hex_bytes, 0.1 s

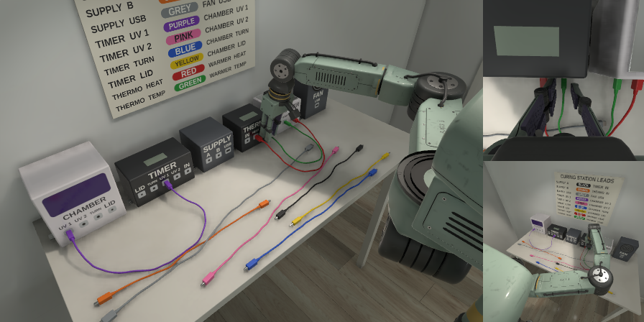R 74 591 869, -14 98 16, 77 0 64, 26. Base. Camera 647, -2 63 77, 100 3 0

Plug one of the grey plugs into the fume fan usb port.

8048017B4800800800C89800800800
